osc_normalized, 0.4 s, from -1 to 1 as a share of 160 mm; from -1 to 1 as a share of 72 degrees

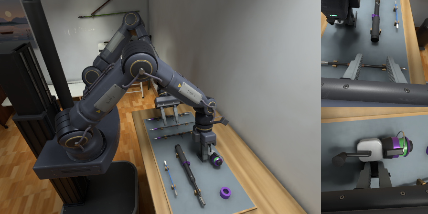R 547 -233 32, 4 -31 -95, 15 -94 31, 13. L 432 -77 94, 12 -75 -65, -99 -16 0, 46. Base. Camera 303 -698 636, 10 80 -59, 99 -11 1

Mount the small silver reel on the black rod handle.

[0.001, -0.089, 0.227, 0.037, 0.021, 0.000, 0.99, -0.001, 0.002, 0.001, 0.000, 0.000, 0.000, 0.14, 0.000, 0.000, 0.000]
